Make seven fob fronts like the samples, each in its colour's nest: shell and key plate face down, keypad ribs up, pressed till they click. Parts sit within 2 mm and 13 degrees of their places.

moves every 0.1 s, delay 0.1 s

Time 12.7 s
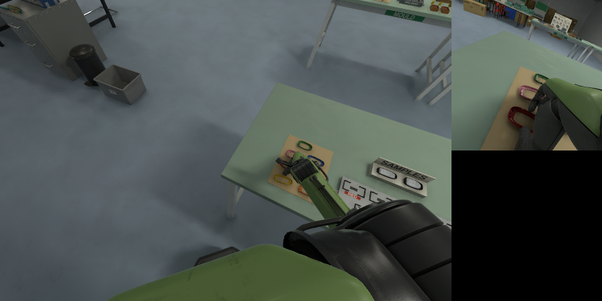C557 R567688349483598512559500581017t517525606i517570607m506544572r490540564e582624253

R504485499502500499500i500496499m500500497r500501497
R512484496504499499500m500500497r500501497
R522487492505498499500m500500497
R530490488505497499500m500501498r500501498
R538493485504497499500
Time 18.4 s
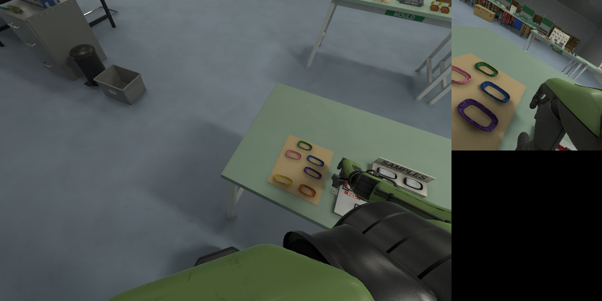C557 R609681337497599514547489587030t516516607i516578607m506544574r490541566e614590251

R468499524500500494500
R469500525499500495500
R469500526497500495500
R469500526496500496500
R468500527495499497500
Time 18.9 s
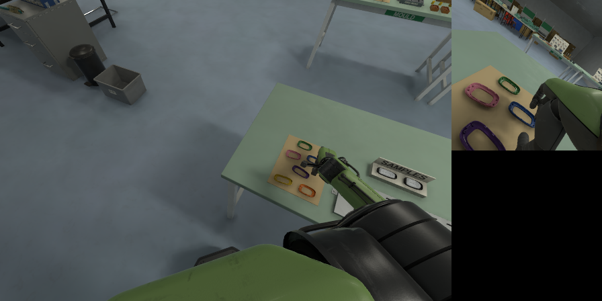C557 R592681350507599511546487588030t516516607i516578607m506544574r490541566e600610254

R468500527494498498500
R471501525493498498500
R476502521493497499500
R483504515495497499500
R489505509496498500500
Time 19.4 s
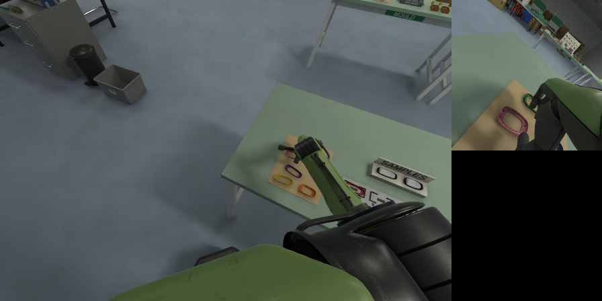C557 R578682362510600500542496590030t516516607i516578607m506544574r490541566e581623267

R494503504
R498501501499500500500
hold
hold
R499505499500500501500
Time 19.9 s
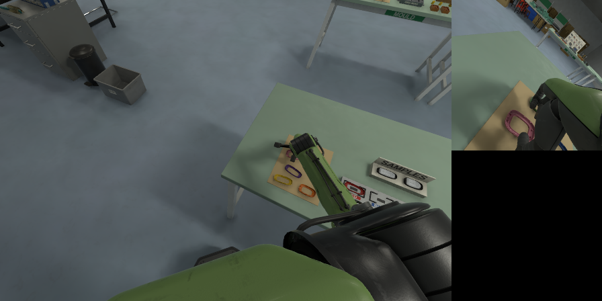C557 R576683364510599497541499591030t516516607i516578607m506544574r490541566e577624271

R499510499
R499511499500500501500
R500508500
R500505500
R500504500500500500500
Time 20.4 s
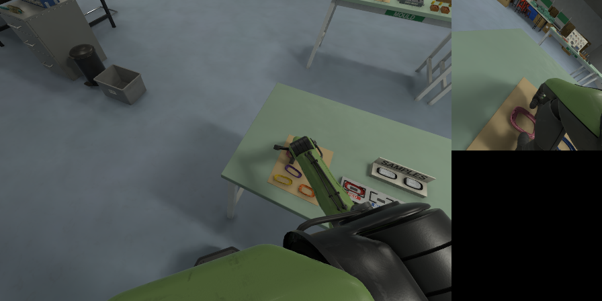C557 R575687364508600496541500591030t516516607i516578607m506544574r490541566e576625271

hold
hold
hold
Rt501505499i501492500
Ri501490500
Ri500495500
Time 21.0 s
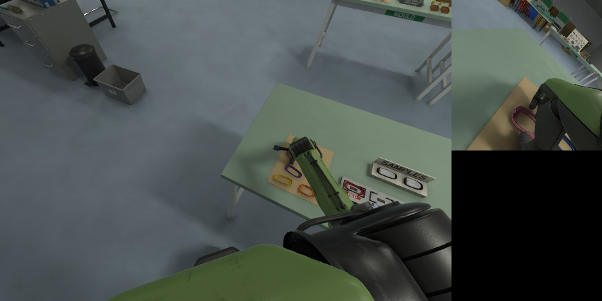C557 R575688364508600496541500591026t517518606i517574607m506544574r490541566e575625271

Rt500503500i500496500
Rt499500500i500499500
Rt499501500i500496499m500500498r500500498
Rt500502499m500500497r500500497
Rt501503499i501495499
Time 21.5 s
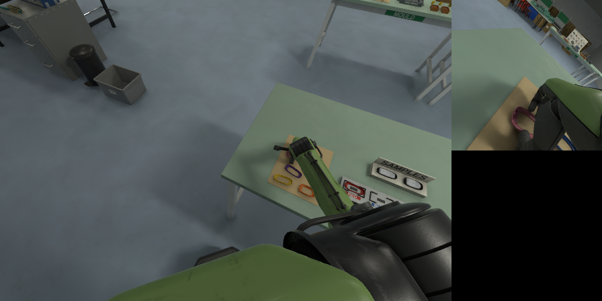C557 R575688364508600496541500591023t516520607i517571608m506544573r490541565e575625271

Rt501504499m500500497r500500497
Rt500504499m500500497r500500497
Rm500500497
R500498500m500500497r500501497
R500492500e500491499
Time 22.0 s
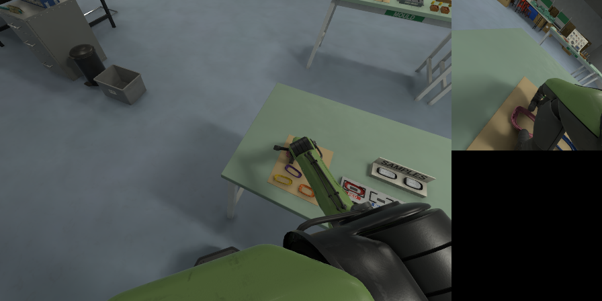C557 R575688364508600496541500591022t517520607i517571608m506544569r490541560e575625271

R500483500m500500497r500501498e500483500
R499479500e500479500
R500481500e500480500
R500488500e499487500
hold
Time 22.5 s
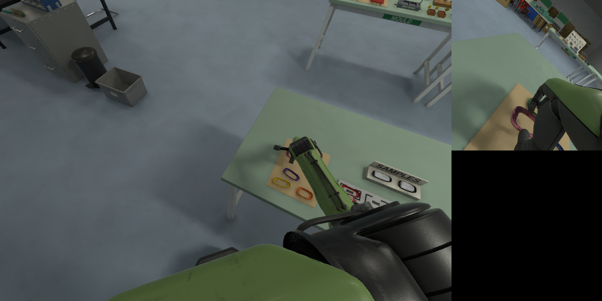C557 R575688364508600497541500591022t517521607i517571608m506544565r490542558e575626271

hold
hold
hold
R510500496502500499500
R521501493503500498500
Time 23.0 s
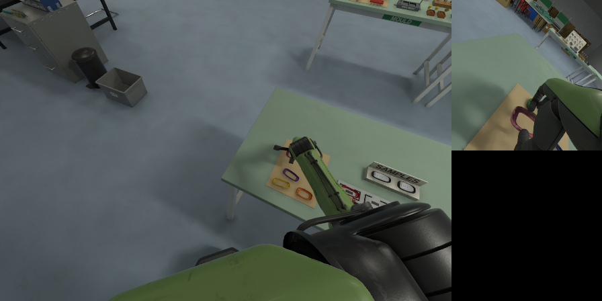C557 R576688364508600497541500591022t517521607i517571608m506544565r490542558e575625271

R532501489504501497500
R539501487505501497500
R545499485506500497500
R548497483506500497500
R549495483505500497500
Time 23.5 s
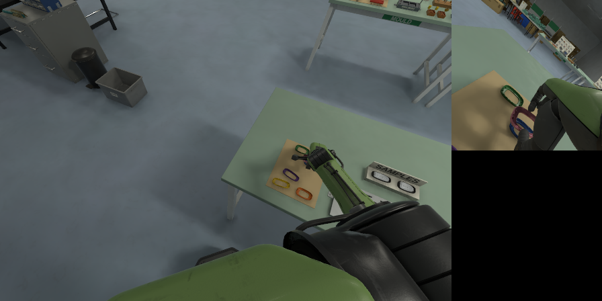C557 R596688357513599505542489590022t517521607i517571608m506544565r490542558e588619264

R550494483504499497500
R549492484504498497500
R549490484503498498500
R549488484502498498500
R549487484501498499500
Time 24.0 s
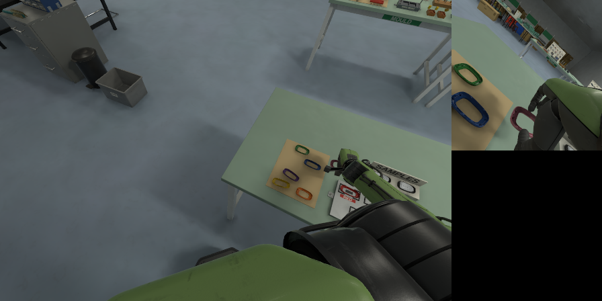C557 R622684348518598513539481590022t517521607i517571608m506544565r490542558e605604257

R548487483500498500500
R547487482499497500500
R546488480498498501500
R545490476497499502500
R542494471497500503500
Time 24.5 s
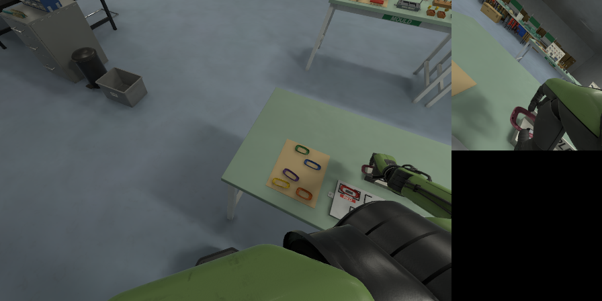C557 R647677338516598512535483592022t517521607i517571608m506544565r490542558e615587257

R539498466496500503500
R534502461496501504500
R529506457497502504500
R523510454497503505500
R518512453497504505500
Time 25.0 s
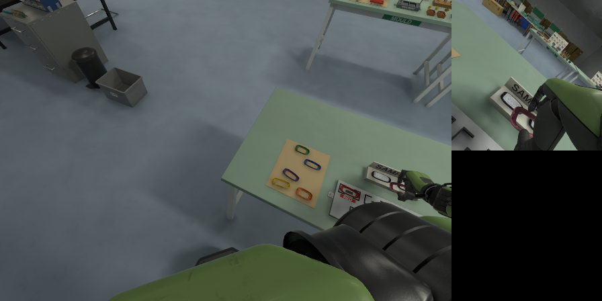C557 R666678317509599506537491592022t517521607i517571608m506544565r490542558e618582255

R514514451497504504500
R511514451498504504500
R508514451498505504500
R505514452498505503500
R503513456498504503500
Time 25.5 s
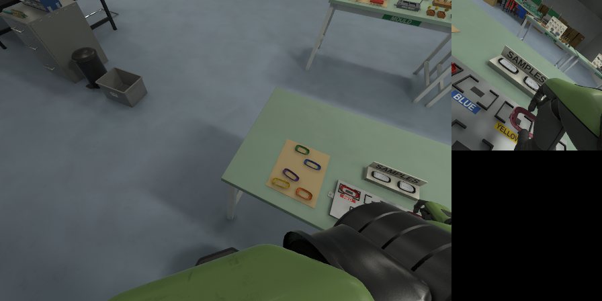C557 R672686291501600501545498589022t517521607i517571608m506544565r490542558e615588247

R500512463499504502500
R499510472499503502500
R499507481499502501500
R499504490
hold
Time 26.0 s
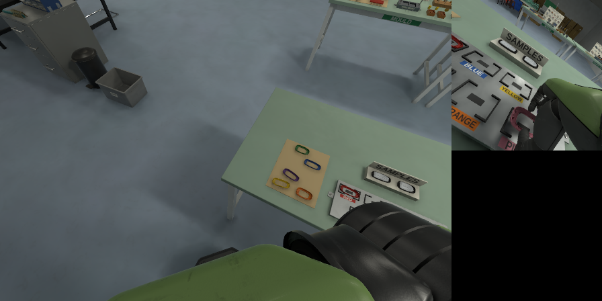C557 R672691275497600500550502587022t517521607i517571608m506544565r490542558e612594242

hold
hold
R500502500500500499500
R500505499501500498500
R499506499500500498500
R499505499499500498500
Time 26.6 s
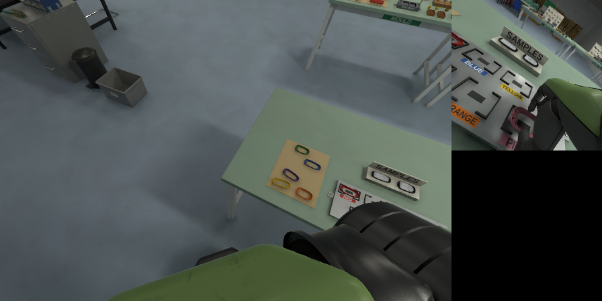C557 R672692275499600500550501587022t517521607i517571608m506544565r490542558e611595242

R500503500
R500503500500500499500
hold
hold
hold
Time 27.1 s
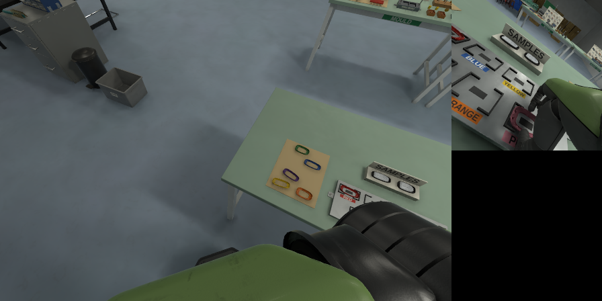C557 R672694275501600499550500587022t517521607i517571608m506544565r490542558e610597242

R500500500500500500500t499502499i500497499
Rt500499500i500499500
Rt500498500i500502500
Rt499497500i500503500
Rt499496500i499506500
Ri499506499m500500504r500499504
Rm500500506r500499505
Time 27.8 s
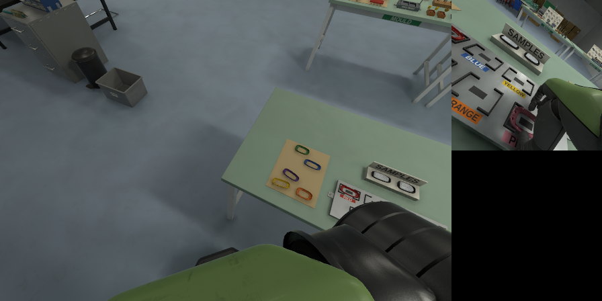C557 R672694275501600499550500587026t516518607i517574608m506544565r490542558e610597242

Rm500500506r500499506
Rm500500505r500499504
Rr500500503
R500496500500500501500m500500502r500500502
R500490500499499503500m500500501
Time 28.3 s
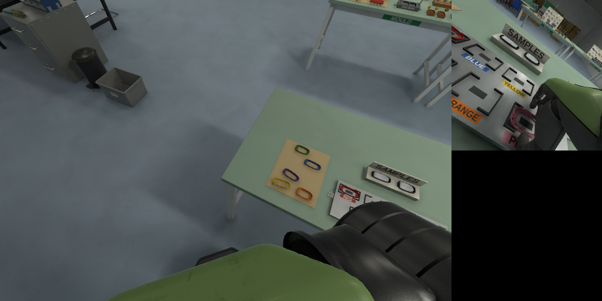C557 R672694275501600499550500587030t516516607i516578607m506544573r490540565e610597242

R500489501498499503500
hold
hold
hold
R497499510501499500500t500502500i500498500
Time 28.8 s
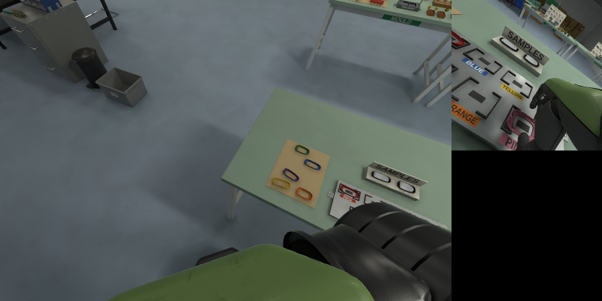C557 R672691275498600498549503587030t516516607i516578607m506544574r490540566e612593241

R493497522501497500500t500504499i500496499m500500498r500500497
R490495533501496500500t500502500i500499500m500500501r501500500
R487495538501496499500t500500499m500500501r500500501
R484494543502496499500t500498500r500500502
R482492545502495499500
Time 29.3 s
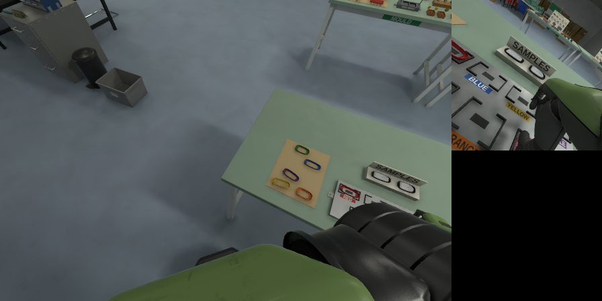C557 R668690287499600499545501590027t516518607i516576607m506543574r490540565e614589244

R480491546502495498500
R478490545503496498500
R476490544503496498500
R474490543503497497500
R472491542504498497500
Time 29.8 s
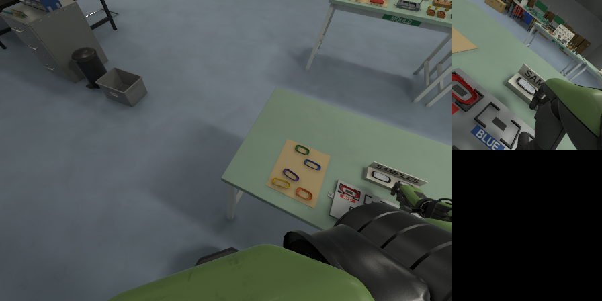C557 R657685312502600503537496593029t516517607i516577607m506544574r490540566e617584250

R470493540505498497500
R467497536505500496500
R465502530504502496500
R464506525503504496500
R465509521502505496500
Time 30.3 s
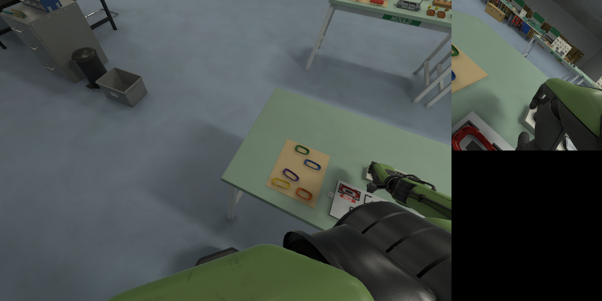C557 R641683332509599510536487592029t516517607i516577607m506544574r490540566e616587254

R466510520501506497500
R466510520499506497500
R465509520498506497500
R463507521496506498500
R462506523495506499500
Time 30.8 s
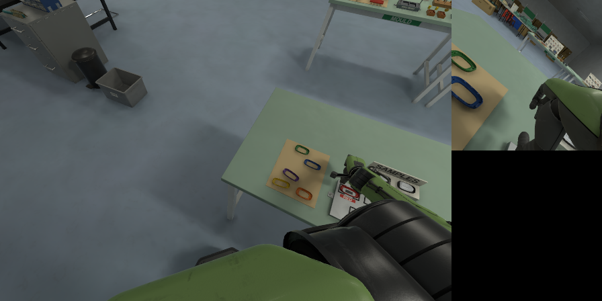C557 R622688343516598509545485588029t516517607i516577607m506544574r490540566e605604255

R460504524494505500500
R463504521493504501500
R467504517493503501500
R474505512494502502500
R482505507496501502500
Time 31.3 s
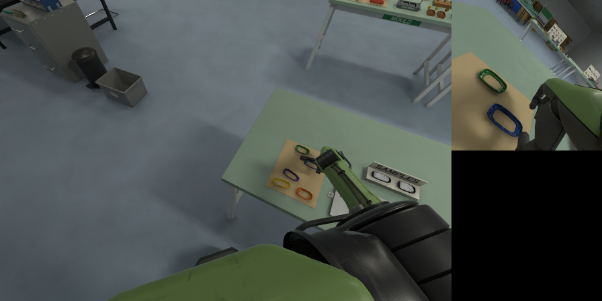C557 R603690354516599497552494585029t516517607i516577607m506544574r490540566e589618265

R491504503498501501500
hold
R500500500500500500500
hold
R499501500
R499505499500500501500
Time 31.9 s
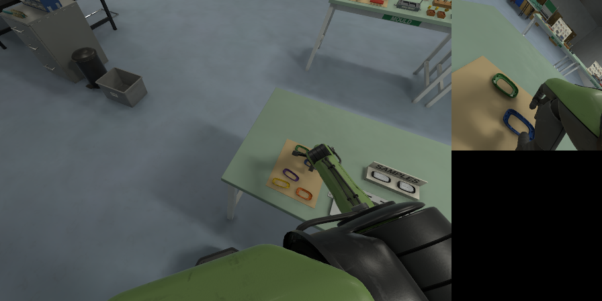C557 R598692356515599492553499584029t516517607i516577607m506544574r490540566e585620269

R499510499
R500510500500501501500
R500508500500501501500
R500506500500500501500
R500504500
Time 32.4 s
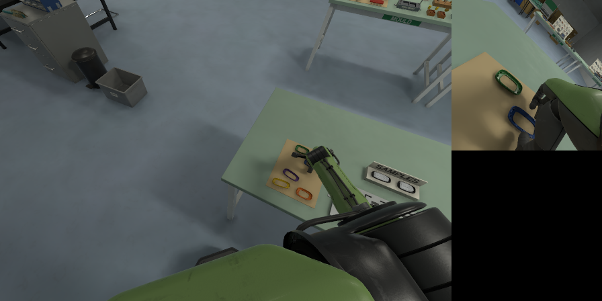C557 R598696356513599492554500584029t516517607i516577607m506544574r490540566e583621269

hold
hold
hold
Rt501508500i501492500
Rt501512500i501488501
Rt501506500i500499500
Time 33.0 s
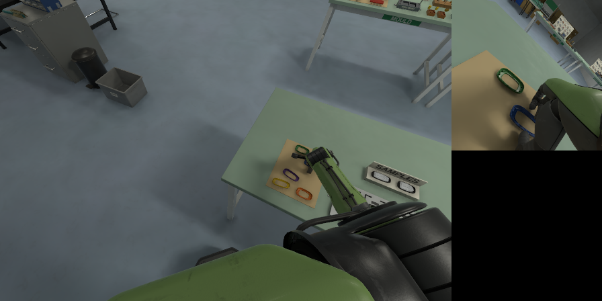C557 R598697356512599492554500584023t516520607i516573608m506544574r490540566e582621270

Rt500501499i500499499m500500498r500500498
Rt500501498i500499498m500500497r500500497
Rt500501499m500500497
Rt500502499i500497499m500500497r500500497
Rt500503500i500497500m500500497r500500497
R500496500m500500497
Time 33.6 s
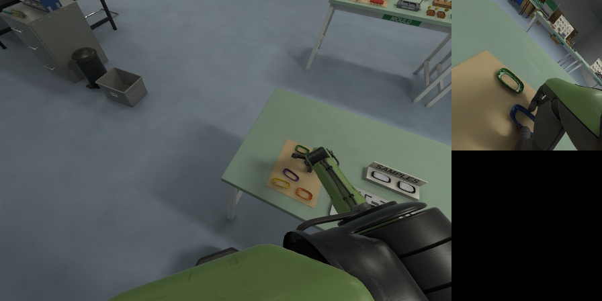C557 R598697356512599492554500584018t517524606i517570607m506544571r490540563e582621270

R499489500501500499500i500496499m500500497r500500497
R504485497502500498500t501504499m500500497
R512484492503501498500i501496499m500500497r500501497
R521486485504501497500
R529490477505500497500
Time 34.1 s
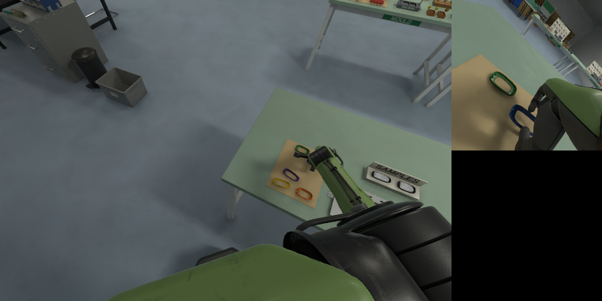C557 R600691354514599495554497584017t517524607i517569607m506544566r490541559e587619266

R535495469505499498500
R537498464503498499500m500501499r500501499
R538500462502498500500
R539500462501498501500
R540499462499498502500
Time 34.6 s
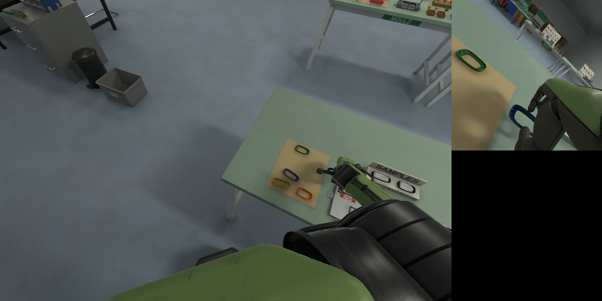C557 R618689338517598502552489584018t517524607i517569608m506545565r490542557e604605253

R540496462498498502500
R541494463497498503500
R540492466496498504500
R537490470495499504500
R531490476495500503500
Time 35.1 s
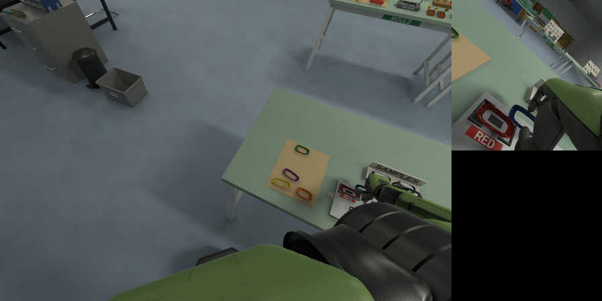C557 R640686319512599499549495587018t517524607i517569608m506545565r490542557e617584250

R521492484496500502500
R509496492
hold
hold
hold
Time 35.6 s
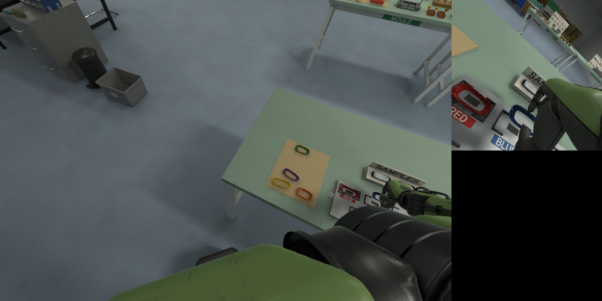C557 R649683311509599494549501587018t517524607i517569608m506545565r490542557e620575253

R499502500
R499508500e500509500
R500516500e500516501
R500520501e501520502
R500517501e500517501
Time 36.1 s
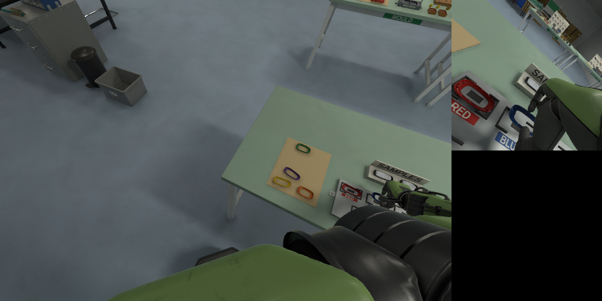C557 R649684311509599494549501587018t517524607i517569608m506545565r490542557e620574253

R500509500e500509500
hold
hold
hold
hold
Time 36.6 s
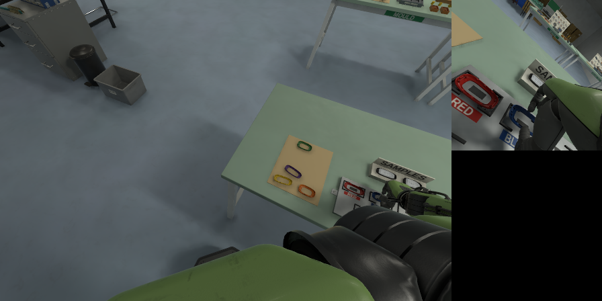C557 R649683311509599494549501587018t517524607i517569608m506545565r490542557e620575253

R500503500
R500505499501500500500
R500505498501500501500
R500504499501499501500
R500504500
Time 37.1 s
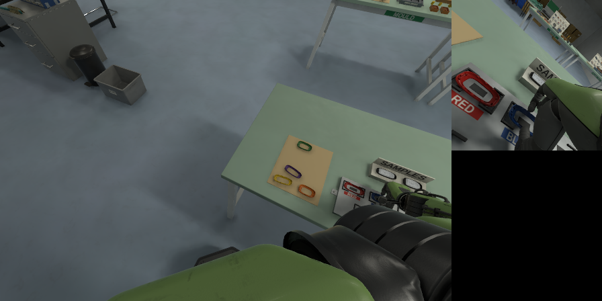C557 R649685311508600495549500587018t517524607i517569608m506545565r490542557e619578251

R500503501501500500500
hold
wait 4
R499500499
hold
hold
